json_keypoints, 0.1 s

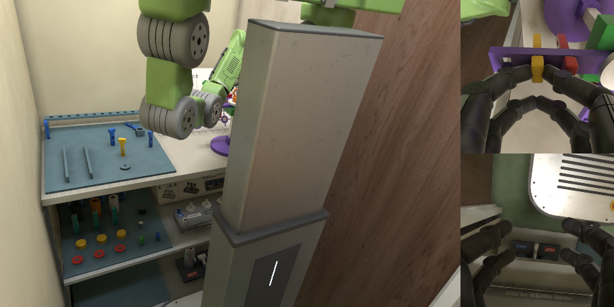R 214 -186 610, -21 0 -98, -17 99 3, 50, tips 18 -33 147, 18 33 147, -18 33 147, -18 -33 147. L 359 -220 1072, 1 -36 -93, 100 0 2, 5, tips 19 10 146, 18 -11 146, -18 -5 145, -18 4 145. Base. Camera -535 403 1469, 74 -46 -49, -46 -88 13
{"right": {"points": [239.4, -185.7, 727.3, 220.2, -220.4, 608.8, 208.5, -151.5, 611.2], "thumb": [18.1, -32.7, 146.7], "index": [18.4, 33.2, 146.7], "middle": [-18.4, 33.2, 146.6], "ring": [-18.4, -33.0, 146.8]}, "left": {"points": [356.8, -176.3, 1183.8, 371.1, -219.7, 1072.2, 346.0, -219.6, 1071.7], "thumb": [19.1, 10.3, 145.8], "index": [18.4, -10.8, 146.2], "middle": [-18.4, -5.0, 144.6], "ring": [-18.4, 4.4, 144.9]}, "base": [0.0, 0.0, 0.000]}

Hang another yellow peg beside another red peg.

{"right": {"points": [239.8, -185.8, 727.2, 220.7, -220.7, 608.7, 208.9, -151.5, 611.0], "index": [18.4, 32.9, 146.6], "middle": [-18.4, 33.0, 146.6], "ring": [-18.4, -33.9, 146.5]}, "left": {"points": [357.3, -176.5, 1182.2, 368.9, -219.7, 1070.5, 348.9, -219.6, 1070.2], "thumb": [18.1, -7.7, 136.7], "index": [18.4, 15.1, 133.2], "middle": [-18.4, 18.0, 131.6], "ring": [-18.4, -18.6, 131.9]}, "base": [-0.1, 0.1, 0.000]}
